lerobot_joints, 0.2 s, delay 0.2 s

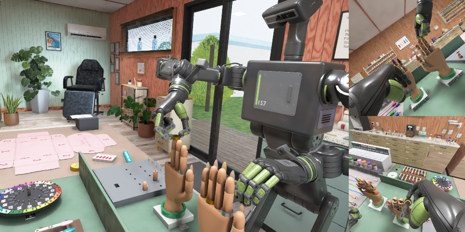R joints 95 32 -93 105 63 -56 95, 527 11 1035, -4 51 -86, 100 -3 -6, 8, tips 18 31 106, 18 62 108, 6 45 63, -10 43 56, -22 42 51. L joints 37 68 -72 135 -29 -49 93, 451 177 940, 63 -19 -75, -72 21 -66, 8, tips 15 -36 124, 21 -58 125, 4 -58 125, -12 -58 122, -28 -60 109. Torso joints 426. Camera 858 461 1218, -57 -80 -21, -82 57 6
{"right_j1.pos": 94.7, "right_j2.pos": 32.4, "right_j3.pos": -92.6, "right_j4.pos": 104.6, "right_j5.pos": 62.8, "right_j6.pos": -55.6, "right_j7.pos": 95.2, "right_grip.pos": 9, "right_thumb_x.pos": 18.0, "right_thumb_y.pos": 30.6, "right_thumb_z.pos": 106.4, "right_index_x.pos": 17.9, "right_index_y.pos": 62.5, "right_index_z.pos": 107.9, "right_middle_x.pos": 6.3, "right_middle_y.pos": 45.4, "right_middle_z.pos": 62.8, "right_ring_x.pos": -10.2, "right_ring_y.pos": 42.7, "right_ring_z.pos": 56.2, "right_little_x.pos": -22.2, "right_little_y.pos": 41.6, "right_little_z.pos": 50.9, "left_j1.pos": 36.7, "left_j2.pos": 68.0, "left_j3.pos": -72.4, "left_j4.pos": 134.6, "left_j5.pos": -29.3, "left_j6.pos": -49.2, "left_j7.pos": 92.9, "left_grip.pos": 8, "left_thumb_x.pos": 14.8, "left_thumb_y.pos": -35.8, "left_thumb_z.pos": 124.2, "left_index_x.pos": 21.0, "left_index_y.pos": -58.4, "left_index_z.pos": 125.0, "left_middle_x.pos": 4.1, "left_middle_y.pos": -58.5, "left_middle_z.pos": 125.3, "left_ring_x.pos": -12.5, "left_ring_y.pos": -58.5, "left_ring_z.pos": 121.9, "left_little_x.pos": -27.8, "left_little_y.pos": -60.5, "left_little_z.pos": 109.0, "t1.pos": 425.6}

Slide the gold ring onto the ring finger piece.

{"right_j1.pos": 92.3, "right_j2.pos": 32.4, "right_j3.pos": -93.3, "right_j4.pos": 104.7, "right_j5.pos": 60.1, "right_j6.pos": -54.4, "right_j7.pos": 96.2, "right_grip.pos": 0, "right_thumb_x.pos": 18.0, "right_thumb_y.pos": 34.6, "right_thumb_z.pos": 104.3, "right_index_x.pos": 19.0, "right_index_y.pos": 55.5, "right_index_z.pos": 104.8, "right_middle_x.pos": 6.3, "right_middle_y.pos": 44.9, "right_middle_z.pos": 63.2, "right_ring_x.pos": -10.4, "right_ring_y.pos": 42.9, "right_ring_z.pos": 56.1, "right_little_x.pos": -21.7, "right_little_y.pos": 41.6, "right_little_z.pos": 51.2, "left_j1.pos": 36.7, "left_j2.pos": 68.0, "left_j3.pos": -72.4, "left_j4.pos": 134.6, "left_j5.pos": -29.3, "left_j6.pos": -49.2, "left_j7.pos": 92.9, "left_grip.pos": 8, "left_thumb_x.pos": 14.6, "left_thumb_y.pos": -35.5, "left_thumb_z.pos": 123.7, "left_index_x.pos": 21.0, "left_index_y.pos": -58.5, "left_index_z.pos": 125.0, "left_middle_x.pos": 4.1, "left_middle_y.pos": -58.4, "left_middle_z.pos": 125.9, "left_ring_x.pos": -12.5, "left_ring_y.pos": -58.4, "left_ring_z.pos": 121.9, "left_little_x.pos": -27.8, "left_little_y.pos": -60.5, "left_little_z.pos": 109.0, "t1.pos": 425.6}
